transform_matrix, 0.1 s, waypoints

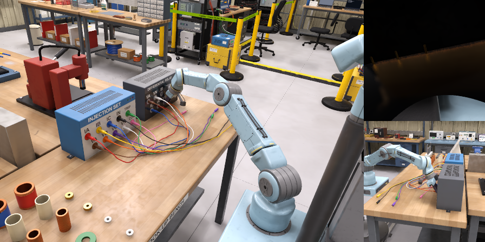R 749 -350 937, 48 -1 -88, -3 -100 0, 22. Camera 37 811 1596, 40 -77 -50, -87 -49 6
matrix: 0.875 -0.034 0.483 0.749 -0.031 -0.999 -0.015 -0.350 0.483 -0.002 -0.876 0.937; gripper: 0.022

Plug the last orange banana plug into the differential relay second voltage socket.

matrix: 0.866 -0.148 0.478 0.723 -0.130 -0.989 -0.069 -0.351 0.483 -0.002 -0.876 0.956
